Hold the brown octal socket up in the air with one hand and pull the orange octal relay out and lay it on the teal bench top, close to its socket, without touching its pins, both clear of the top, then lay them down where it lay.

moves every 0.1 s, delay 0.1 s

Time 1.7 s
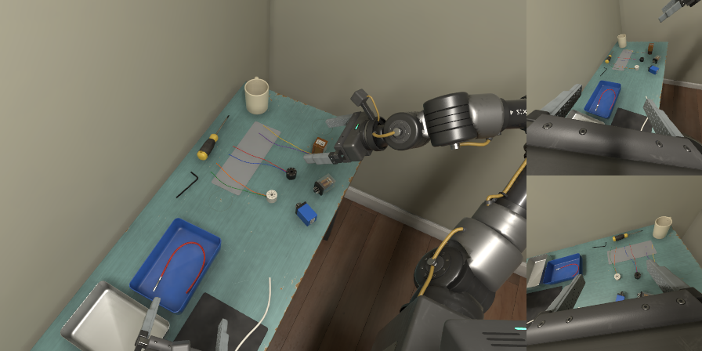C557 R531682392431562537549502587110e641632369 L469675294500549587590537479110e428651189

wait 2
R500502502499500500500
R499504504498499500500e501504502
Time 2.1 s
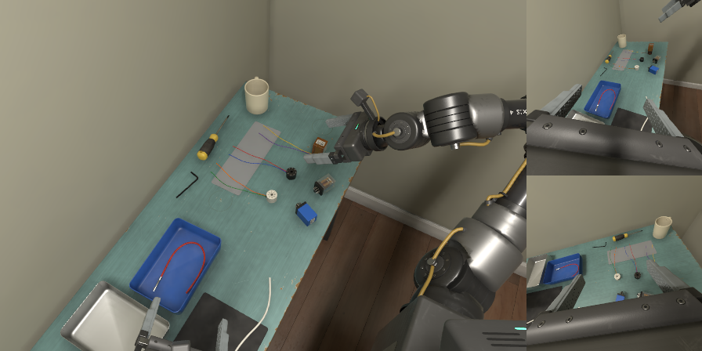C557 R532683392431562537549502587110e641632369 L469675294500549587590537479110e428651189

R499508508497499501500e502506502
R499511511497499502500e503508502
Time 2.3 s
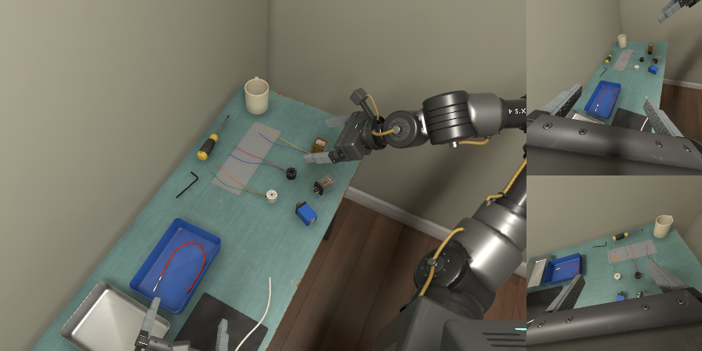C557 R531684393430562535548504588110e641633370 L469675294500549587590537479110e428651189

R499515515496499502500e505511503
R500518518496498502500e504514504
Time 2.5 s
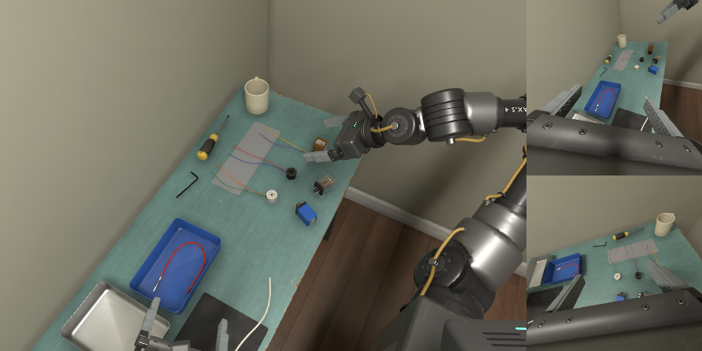C557 R531687396429562533547507588110e642636370 L469676294500549587590537479110e428652189

R501522522496498503500e504516504
R503525525497499503500e505518505
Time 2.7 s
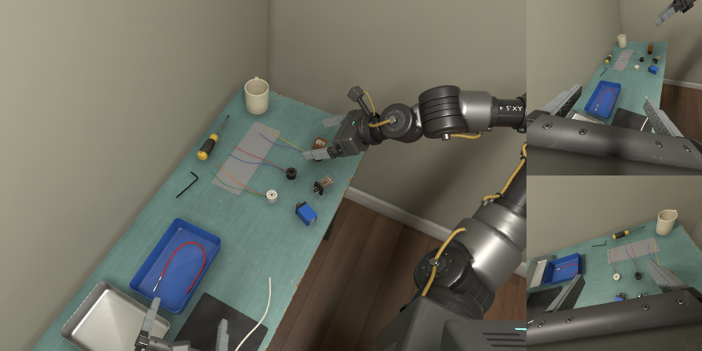C557 R531691400427562530546511588110e643639371 L469675294500549587590537479110e428651189

R505529528497499503500e504521506
R508533530498499503500e504520505
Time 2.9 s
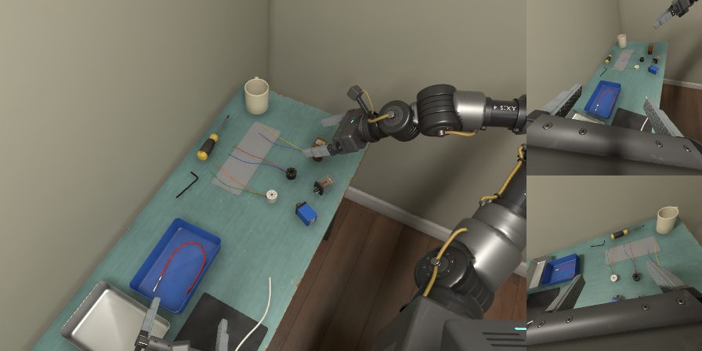C557 R532697406426561528545514588110e644643372 L469675294500549587590537479110e428651189

R511536532500500503500e504519504
R514539532502500502500e502519505
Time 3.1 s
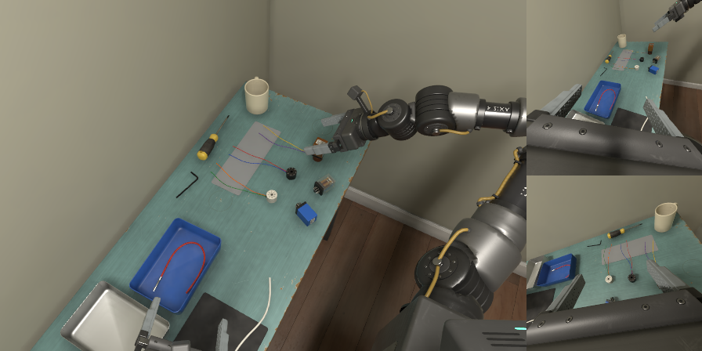C557 R534704412424559528544515588110e645647373 L469676294500549587590537479110e428652189

R517541530503500501500e502519505
R519543528504500501500e503519504
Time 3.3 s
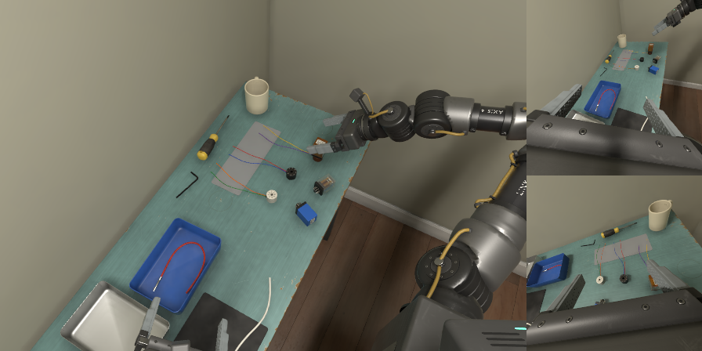C557 R538713418424558528544514589110e645651374 L469675294500549587590537479110e428651189

R521542525505500500500e501519504
R522540522505500499500e501516503
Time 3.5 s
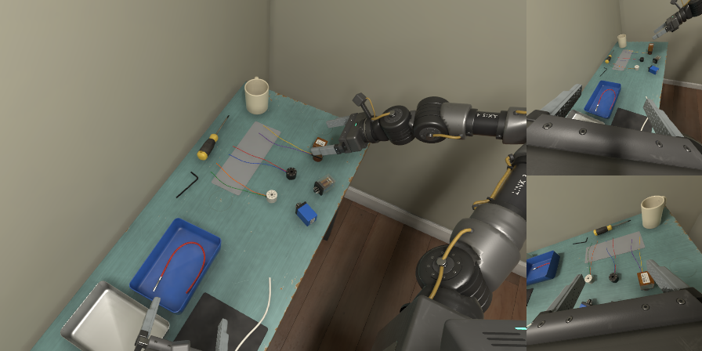C557 R542721424424557530543511589110e645655375 L469676294500549587590537479110e428652189

R521537518505500498500e500514503
R521533515505500497500e499512503
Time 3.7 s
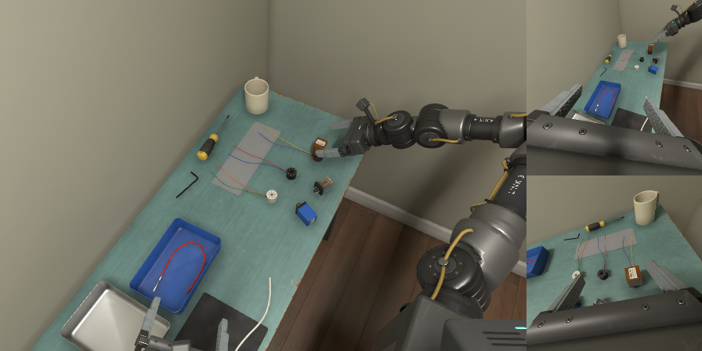C557 R546729428424557532543508590110e645658376 L469676294500549587590537479110e428652189

R518526512505500497500e500510502
R514521508504500498500e501509501
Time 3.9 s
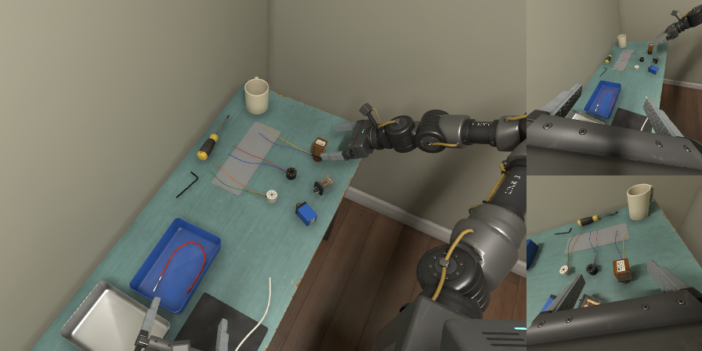C557 R550735430425558534543503590110e645660376 L469675294500549587590537479110e428651189

R510515505503500499500
R506508503502500499500
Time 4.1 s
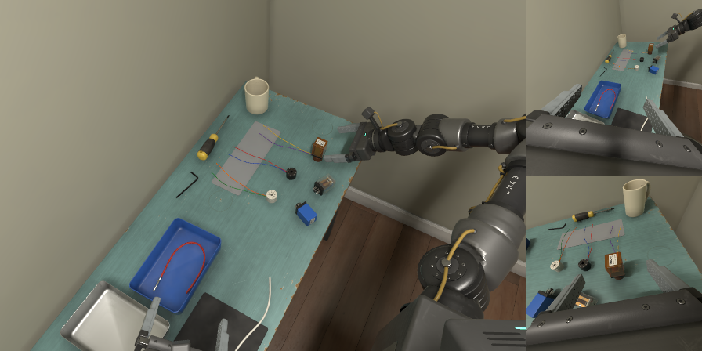C557 R553738431426557535543501590110e646661376 L469676294500549587590537479110e428652189

R502503501
hold
